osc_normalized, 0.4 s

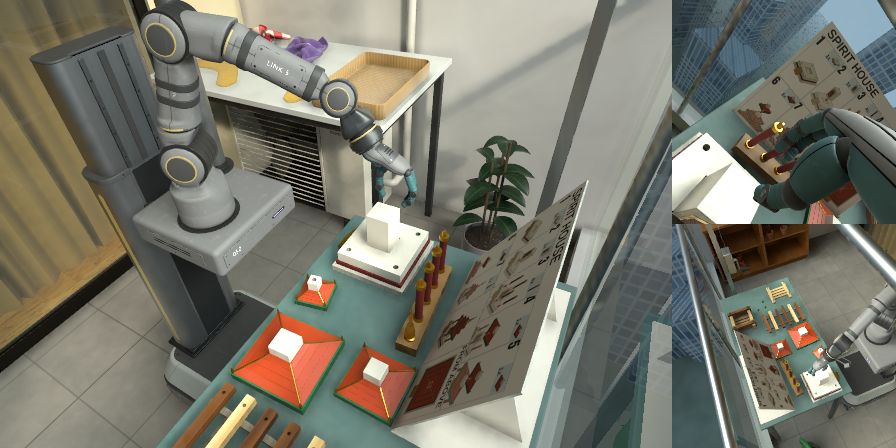R 494 116 186, 0 -3 -100, 100 1 0, 39, tips 13 13 105, 18 63 105, 3 64 106. Camera 784 -498 708, -44 62 -66, 85 52 -8

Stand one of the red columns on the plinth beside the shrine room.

[0.447, 0.004, -0.134, 0.029, 0.003, -0.001, 0.23, 0.000, 0.007, -0.003, 0.000, -0.016, 0.000, 0.000, -0.013, 0.001]
